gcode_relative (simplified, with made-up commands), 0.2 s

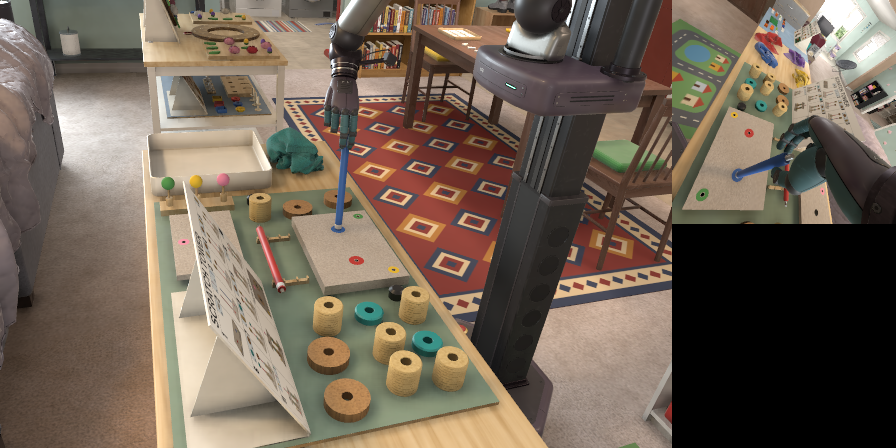R 454 -64 280, 1 -1 -100, 30 95 0, 27, tips 15 26 124, 24 68 125, 6 68 125, -10 41 66, -22 39 60. Base. Camera 881 1063 773, -30 -81 -51, -95 31 8

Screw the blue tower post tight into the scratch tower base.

G91 G1 X-0.7 Y-0.8 Z-0.7 A-0.2 B0.0 C24.5 S26.7
